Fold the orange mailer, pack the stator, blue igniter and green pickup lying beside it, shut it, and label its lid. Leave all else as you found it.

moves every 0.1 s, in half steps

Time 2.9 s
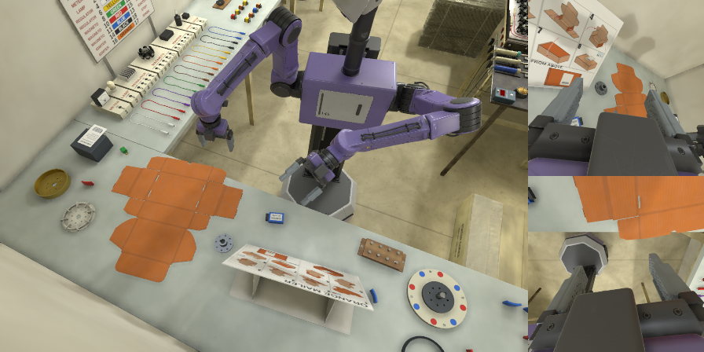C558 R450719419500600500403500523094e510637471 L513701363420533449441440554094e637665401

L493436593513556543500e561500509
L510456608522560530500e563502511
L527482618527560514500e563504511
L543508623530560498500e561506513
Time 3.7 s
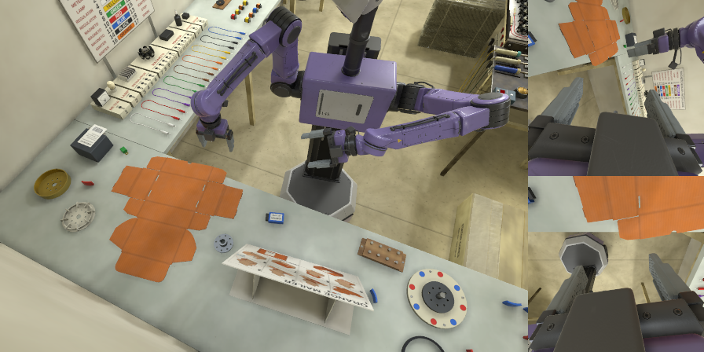C558 R450719419500600500403500523094e510637471 L529704402411541518474420554094e658666406

L623598563517522435500e552512520
L631600540511512429500e550514520
L636600518505500427500e548514520
L638592498497490428500e544516521
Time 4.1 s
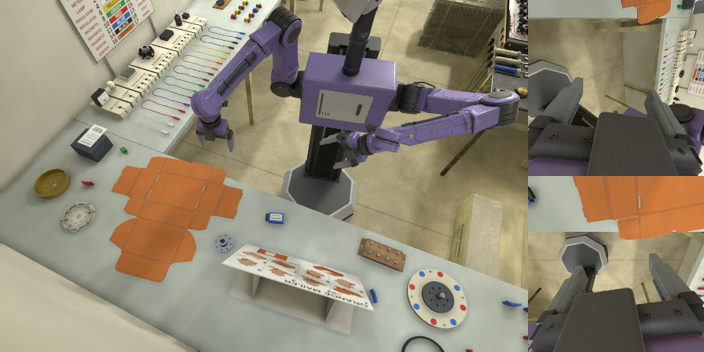C558 R450719419500600500403500523094e510637471 L552721408436572526446433551094e668669410

L637582482491482430500e540514521
L632570468483476435500e536516519
L623556459480472441500e531514518
L613542451476468448500e527512518
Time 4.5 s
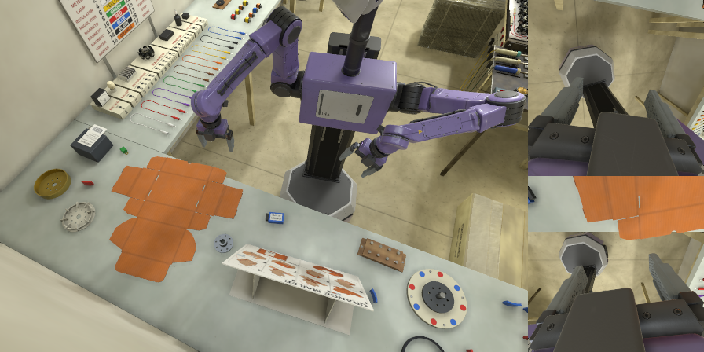C558 R450719419500600500403500523094e510637471 L575733402464593510419464546094e676672414

L602530448475468456500e523510516
L591520451473468462500e521510514
L577512454474472468500e517508511
L563506461476474476500e515510509
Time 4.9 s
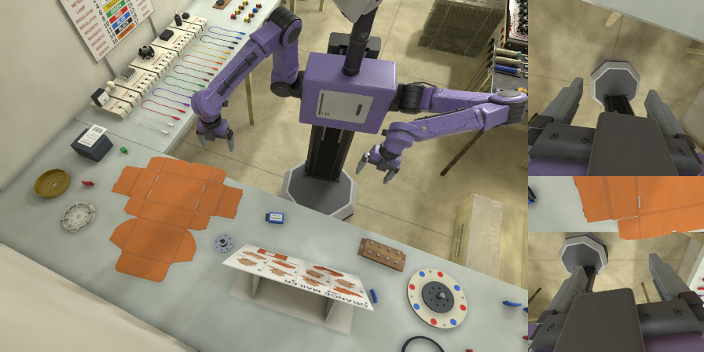C558 R450719419500600500403500523094e510637471 L591737394486598490406490533094e680675417

L552502466481480481500e511508507
L538498475485484487500e509504507
L525498484489490491500e504502504
L514500493494494494500
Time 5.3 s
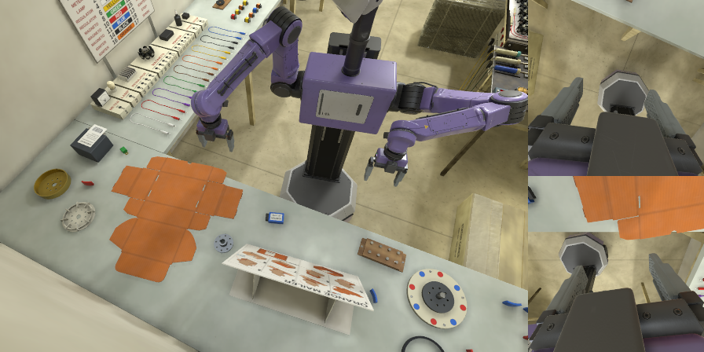C558 R450719419500600500403500523094e510637471 L597737389494598480403499524094e682676418

hold
hold
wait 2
R504504502502500500500
R516516505510498497500e496502496
